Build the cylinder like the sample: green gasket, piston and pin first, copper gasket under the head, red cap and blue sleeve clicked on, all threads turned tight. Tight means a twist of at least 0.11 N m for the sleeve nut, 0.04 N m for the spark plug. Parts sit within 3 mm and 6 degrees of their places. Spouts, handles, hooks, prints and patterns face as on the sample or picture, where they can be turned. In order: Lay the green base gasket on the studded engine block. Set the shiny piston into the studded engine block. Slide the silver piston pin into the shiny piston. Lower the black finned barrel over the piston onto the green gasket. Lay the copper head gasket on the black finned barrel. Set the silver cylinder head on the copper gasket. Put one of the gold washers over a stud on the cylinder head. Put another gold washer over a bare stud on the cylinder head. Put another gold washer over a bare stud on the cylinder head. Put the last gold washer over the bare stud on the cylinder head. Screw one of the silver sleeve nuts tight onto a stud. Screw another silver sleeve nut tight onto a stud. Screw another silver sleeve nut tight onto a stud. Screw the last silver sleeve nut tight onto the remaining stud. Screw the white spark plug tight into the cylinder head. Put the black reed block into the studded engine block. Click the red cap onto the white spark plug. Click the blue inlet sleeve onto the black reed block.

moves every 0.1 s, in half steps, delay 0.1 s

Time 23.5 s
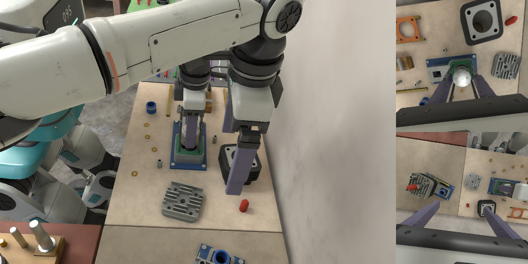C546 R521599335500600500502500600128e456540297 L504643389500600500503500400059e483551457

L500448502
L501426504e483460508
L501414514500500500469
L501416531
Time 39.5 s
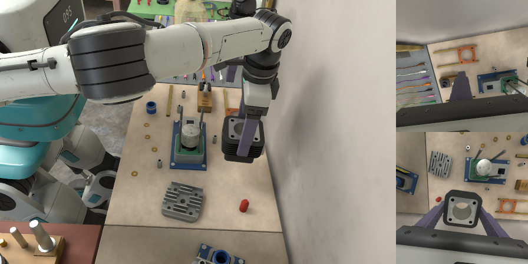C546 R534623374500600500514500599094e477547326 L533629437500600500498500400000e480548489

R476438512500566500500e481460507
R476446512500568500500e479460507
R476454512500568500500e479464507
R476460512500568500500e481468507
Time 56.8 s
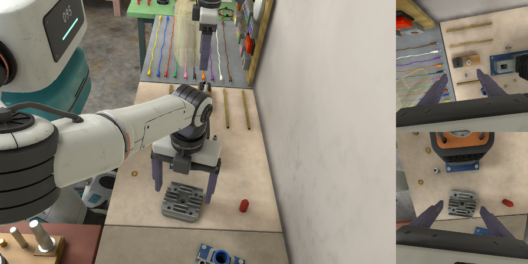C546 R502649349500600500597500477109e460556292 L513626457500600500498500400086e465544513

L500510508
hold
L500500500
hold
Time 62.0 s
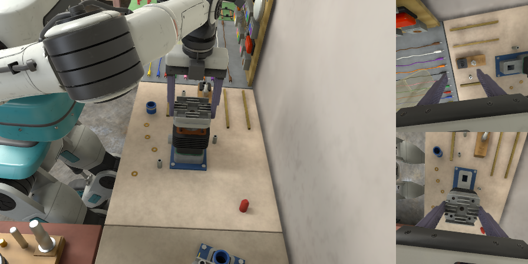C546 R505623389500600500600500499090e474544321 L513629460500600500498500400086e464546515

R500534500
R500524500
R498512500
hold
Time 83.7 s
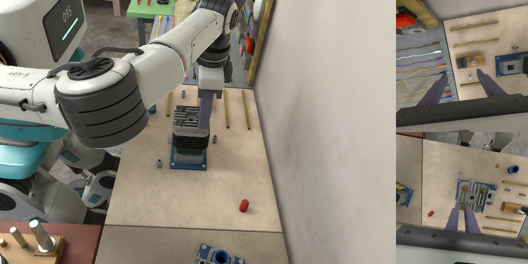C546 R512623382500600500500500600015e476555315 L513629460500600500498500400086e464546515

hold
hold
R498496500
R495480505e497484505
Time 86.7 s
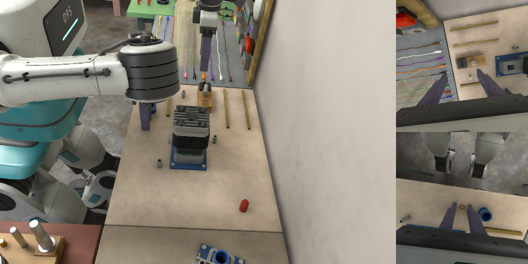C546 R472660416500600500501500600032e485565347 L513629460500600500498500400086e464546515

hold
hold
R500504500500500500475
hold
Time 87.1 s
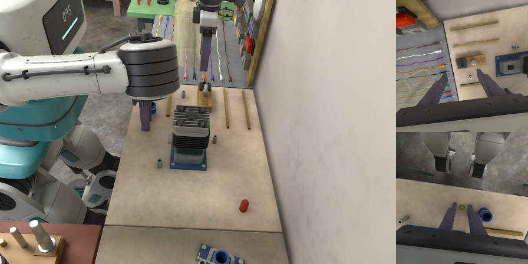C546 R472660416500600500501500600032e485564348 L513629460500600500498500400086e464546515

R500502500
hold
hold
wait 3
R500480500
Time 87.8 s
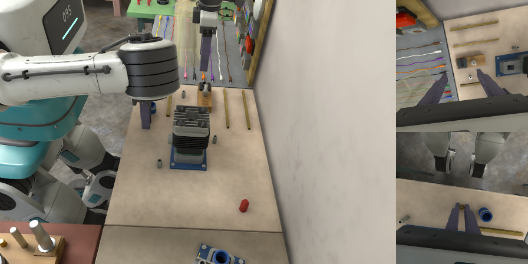C546 R472660416500600500501500600015e485564348 L513629460500600500498500400086e464546514

R502456500
R505430497
R511414495
R522406488
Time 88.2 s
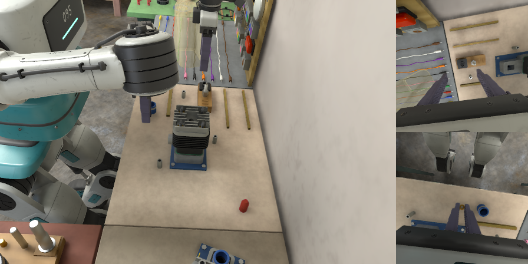C546 R472651416500600500501500600015e484559345 L513629460500600500498500400086e464546515

R533406484
R544412479
R553420473
R564430468
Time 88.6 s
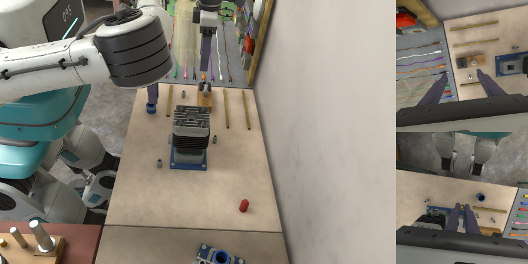C546 R479630412500600500501500600015e481551338 L513629460500600500498500400086e464546515

R573440463e487482472
R581454460e490488476
R585468459e495500481
R583490459e501510485
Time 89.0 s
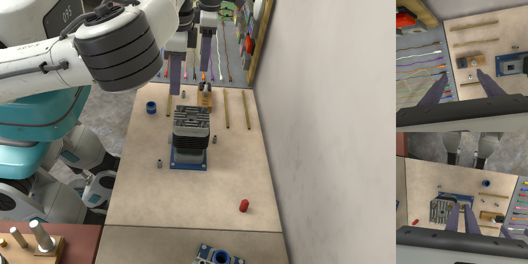C546 R495617404500600500501500600015e479547330 L513629460500600500498500400086e464546515

R573510463e504516491
R550526475
R524534488
R509522496
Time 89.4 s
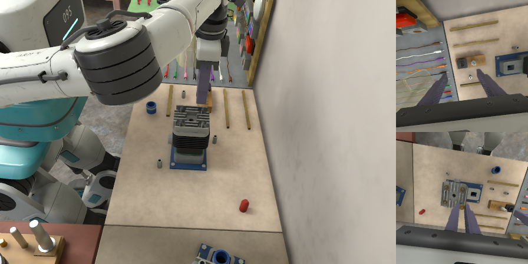C546 R511618396499600500501500600015e479551328 L513629460500600500498500400086e464546515

hold
hold
hold
R500504500
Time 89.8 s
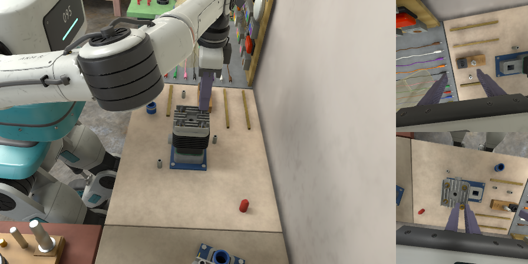C546 R512620395500600500501500600015e480552327 L513629460500600500498500400086e464546515

R500508500
R498510500
R498508500500498500500
R500508500
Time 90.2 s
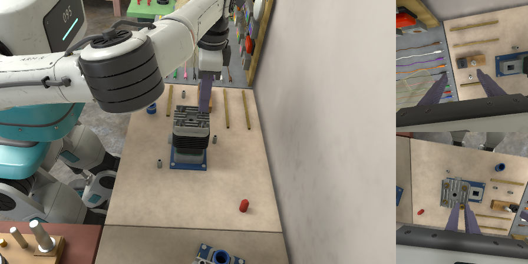C546 R512622396500600500501500600015e480553327 L513629460500600500498500400086e464546514

R500508500
R500506500
hold
hold
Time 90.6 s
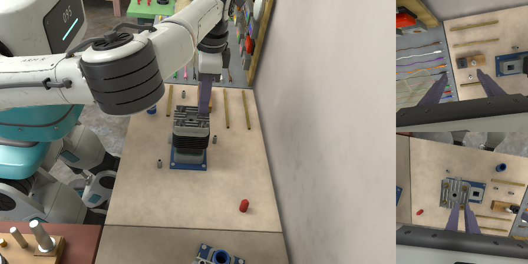C546 R512623396500600500500500600015e480553327 L513629460500600500498500400086e464546514

hold
R500500500500500500512
hold
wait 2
R500488500500504500500
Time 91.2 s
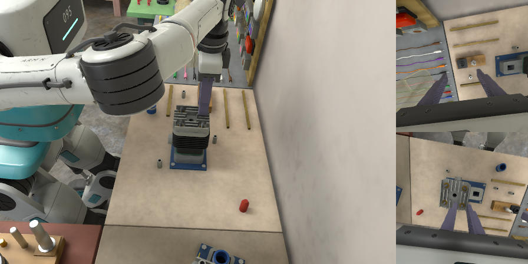C546 R512623396500600500500500600027e480553327 L513629460500600500498500400086e464546514

R502468500500508500500
R504454501500522500500
R507450504500546500500
R510458506500562500500
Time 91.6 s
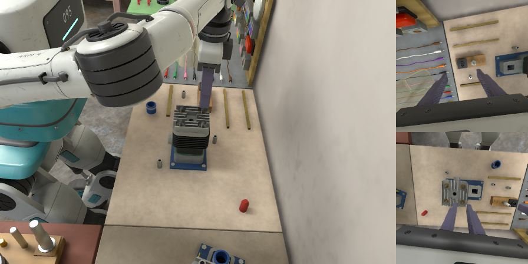C546 R512616396500600500514500599027e479551328 L513629460500600500498500400086e464546514

R510472506500568500500e494474516
R510484506500568500500e493476514
R512490505500568500500
R512496505500568500500
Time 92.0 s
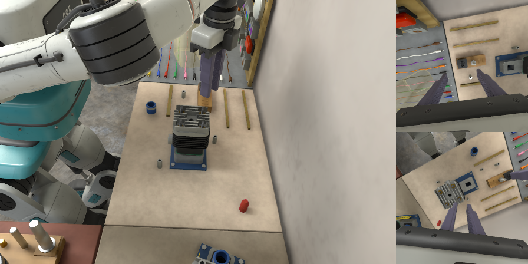C546 R514610397500600500561500579027e478545331 L513629460500600500498500400086e464546514

R512502505500568500500
R512506505500570500500
R510508508500570500500
R512512505500568500500
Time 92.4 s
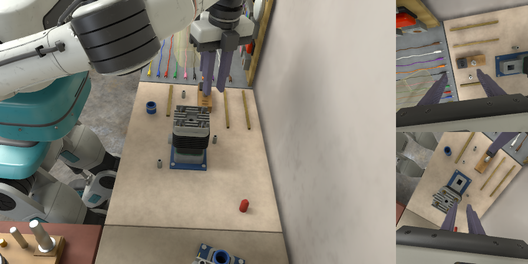C546 R517611398500600500593500536027e478544334 L513629460500600500498500400086e464546514

R512518505500568498500e499494511
R512524505500568498500e499494513
R512528505502568500500e500498510
R510536506502568500500e505506511
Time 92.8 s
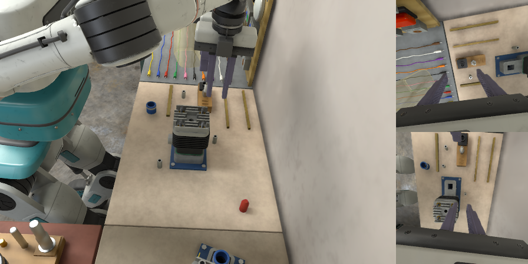C546 R520615399500600500599500484027e478543337 L513629460500600500498500400086e464546514

R510546506500568500500e507512513
R510558506500568500500
R512572505500564498500
R509586504500552498500
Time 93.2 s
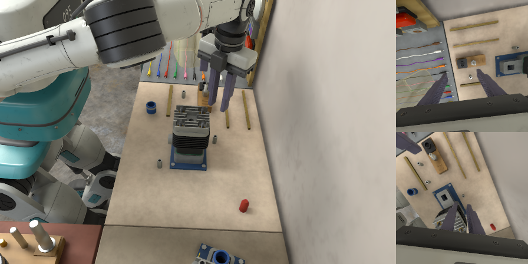C546 R522627401500600500577500437027e479545340 L513629460500600500498500400086e464546514

R507592502500536500500
R502584501500522500500
R500562502
R500538500
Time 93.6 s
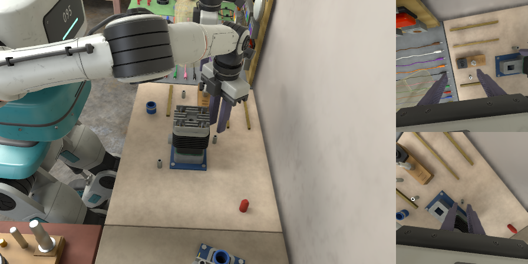C546 R523646401499600499559500420027e483553343 L513629460500600500498500400086e464546514

R500516500502500500500
hold
hold
R502514500500506500500
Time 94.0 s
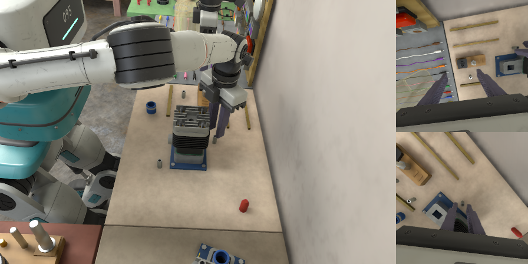C546 R523649401500600500559500420027e483556343 L513629460500600500498500400086e464546515

R504530499500512500500
R504534499
R502528500500502498473
R500516500
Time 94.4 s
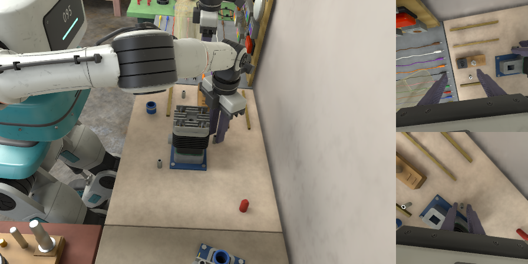C546 R524655401500600500555500416027e484559344 L513629460500600500498500400086e464546515

R498506500500500500500
hold
hold
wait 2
R500478500e496482501
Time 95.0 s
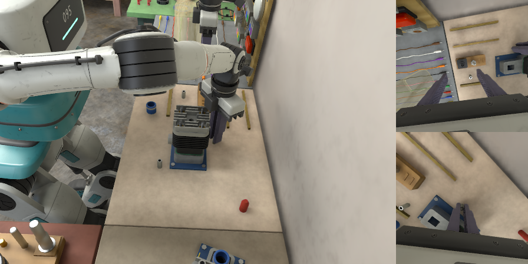C546 R524656401500600500555500416011e484560344 L513629460500600500498500400086e464546515

R500452500500498500500
R498424500500490500500
R498408499500480500500
R497400497499466502500
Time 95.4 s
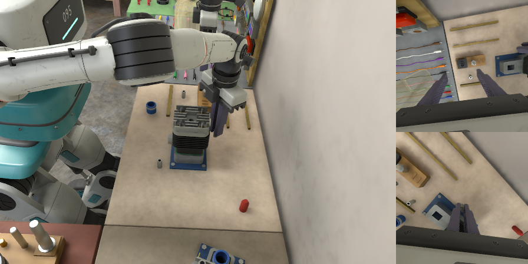C546 R523646401501600500558500418011e483554343 L513629460500600500498500400086e464546515

R493404498499450502500
R493416498500440500500
R491430496500434500500
R491446496498432500500
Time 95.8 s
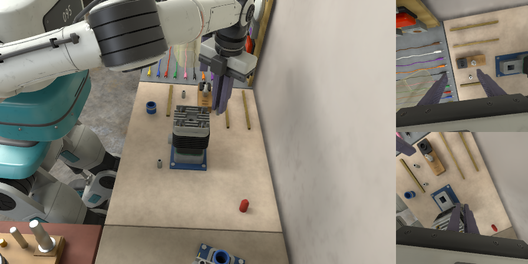C546 R522625401501600500583500444011e480546340 L513629460500600500498500400086e464546515

R493456496498430500500
R493464496500430502500e494490493
R493470496500430502500
R491474496500430500500
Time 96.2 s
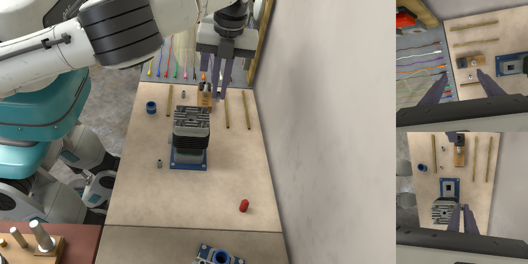C546 R520615400500600500600500494011e478543338 L513629460500600500498500400086e464546515

R491478496500430500500
R493482496500430500500
R491486496498428500500
R491488496498428500500
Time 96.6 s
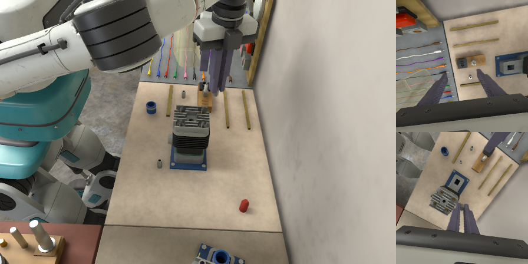C546 R519610399500600500588500547011e478544335 L513629460500600500498500400086e464546515

R491490496500430502500
R491494496500430502500
R493496496500430500500e500502492
R491498496500430500500
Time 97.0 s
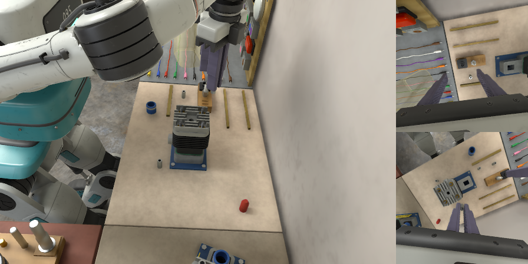C546 R516607398500600500551500586011e478546333 L513629460500600500498500400086e464546515

R491500496498430500500
R491504496498430500500
R491506496500430500500
R493508496500430500500
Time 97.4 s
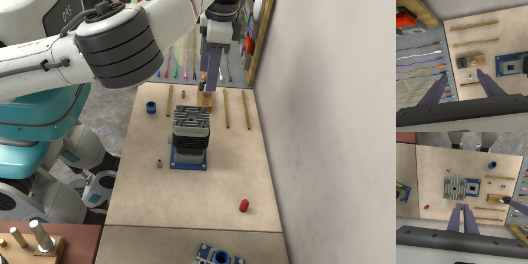C546 R514607397500600499499501600011e479547332 L513629460500600500498500400086e464546515

R493512496500430500500
R491518496500430502500e501512489
R491522496500432500500
R493532498500446500500
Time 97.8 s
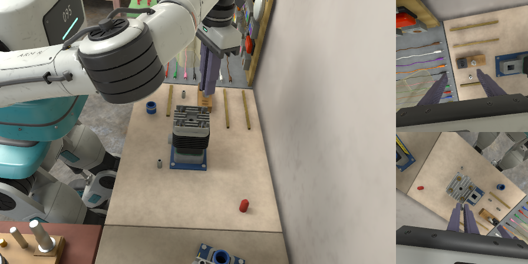C546 R513610396500600500447500585011e480550329 L513629460500600500498500400086e464546515

R496536499500464500500
R500524498500482500500
hold
hold
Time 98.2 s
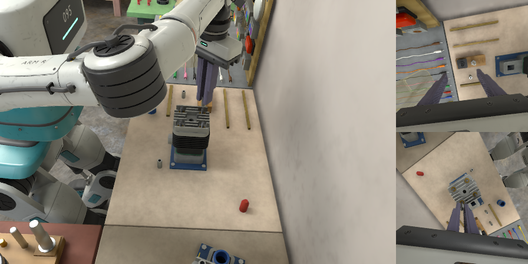C546 R512617396500600500424500565011e480554328 L513629460500600500498500400086e464546515

hold
R498502500
R498506499
R500510498
R500508500
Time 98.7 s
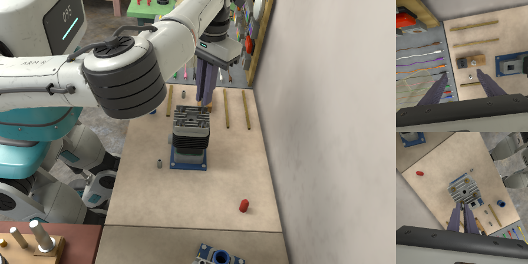C546 R511617396500600500424500565011e480555327 L513629460500600500498500400086e464546515

R500508500
R500508500
hold
hold
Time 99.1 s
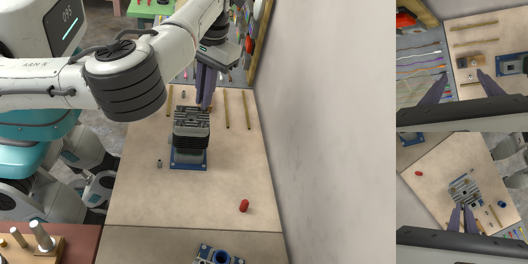C546 R511619395500600500424500565011e481556327 L513629460500600500498500400086e464546515

hold
R500506500
R500512500
R500514500
R500512500500506500500
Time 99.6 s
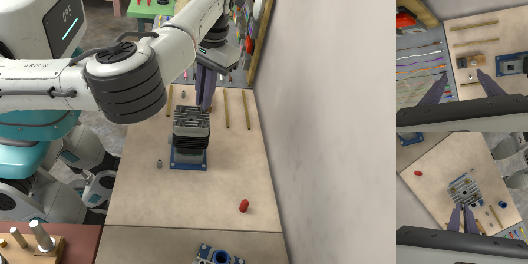C546 R511621395500600500424500565011e481556327 L513629460500600500498500400086e464546514

R500508500500546500500
R500504500500586500500
R500504500500604500500e497484503
R500504500500608500500
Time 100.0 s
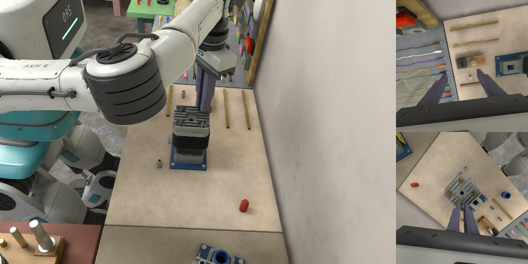C546 R511622395500600500450500587011e481556327 L513629460500600500498500400086e464546514

R500504500500608500500
R500504500500608500500
R500504500500606500500e495482505
R500504500500606500500
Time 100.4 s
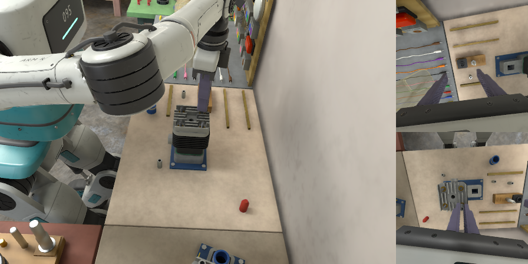C546 R511622395500600500530500595011e480553327 L513629460500600500498500400086e464546514

R500504500500608500500
R500504500500608500500
R500504500500608500500e493478506
R500504500500608500500
